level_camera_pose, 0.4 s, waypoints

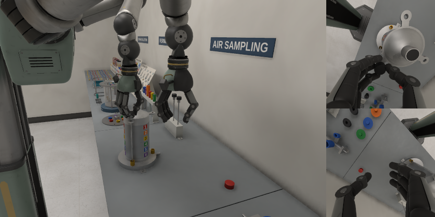R 45 232 612, 1 100 0, -91 1 41, 42, tips 0 -31 145, 23 29 147, 0 29 147, -23 28 146. L -120 276 763, -1 100 1, 73 0 68, 20, tips 0 19 144, 23 -5 143, 0 -19 147, -23 -6 143. Base. Camera 527, 1 32 95, 100 -2 0
R511558403501600500409501541042t500500500i500500500m500500500r500500500 L470569441499600501573500568020t500500500i500500500m500500500r500500500 B500500500

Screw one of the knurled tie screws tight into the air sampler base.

L470569440500600500599500486006t500487495i500497501m500515495r500497501
